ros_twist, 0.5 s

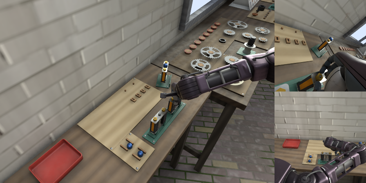R 566 -218 957, 4 -4 -100, 74 -67 6, 11, tips 14 23 91, 15 56 92, 5 36 59, -9 35 51, -19 34 46. Base. Camera 263 254 1536, 53 -47 -70, -66 -75 1

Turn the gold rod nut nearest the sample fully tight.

twist: {linear: {x: -0.002, y: -0.001, z: 0.026}, angular: {x: -0.01, y: -0.01, z: 0.00}}
gripper: {position: 0.010}
thumb: {thumb_x: 0.000, thumb_y: 0.000, thumb_z: 0.000}
index: {index_x: -0.001, index_y: -0.002, index_z: 0.000}
middle: {middle_x: 0.000, middle_y: 0.000, middle_z: 0.003}
ring: {ring_x: 0.000, ring_y: -0.001, ring_z: 0.006}
little: {little_x: 0.002, little_y: -0.003, little_z: 0.005}
cmd_vel: {linear: {x: 0.000, y: 0.000}, angular: {z: 0.000}}
